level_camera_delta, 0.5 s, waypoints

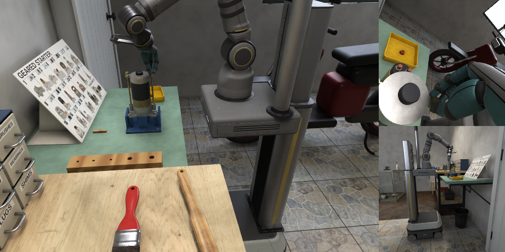R -136 336 908, 0 100 0, 37 0 93, 3, tips 10 31 104, 21 46 105, 5 47 105. Base. Camera 1379, 0 53 85, 100 0 0

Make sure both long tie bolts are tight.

R500500500500505500511t501493500i500508500m500507500 B500500500
